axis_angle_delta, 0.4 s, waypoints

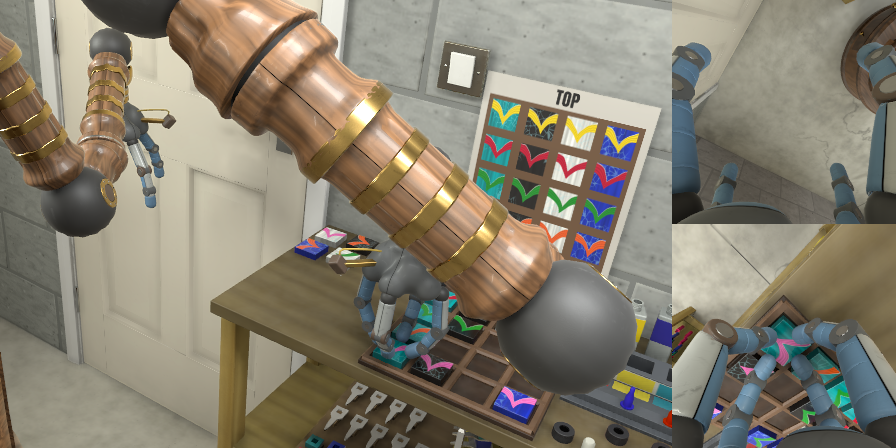R 503 -293 838, 0 0 -100, 99 13 0, 32, tips 0 -25 178, 27 -1 179, 0 26 178, -27 -1 179. L 519 434 854, 0 0 -100, 0 -100 0, 195, tips 0 110 179, 110 0 179, 0 -110 179, -110 0 179. Base. Camera -280 -710 1461, 73 52 -44, 61 -78 10

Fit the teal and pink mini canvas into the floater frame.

right position: 0.9 1.3 1.5; gripper: 4.9; thumb: 0.0 -0.9 0.1; index: 0.7 0.1 0.0; middle: 0.0 0.8 0.0; ring: -0.7 0.1 0.0
left position: 0.0 0.0 0.0; rotation: -0.23 -0.97 -0.03 0.1
base: 0.0 0.0 0.0
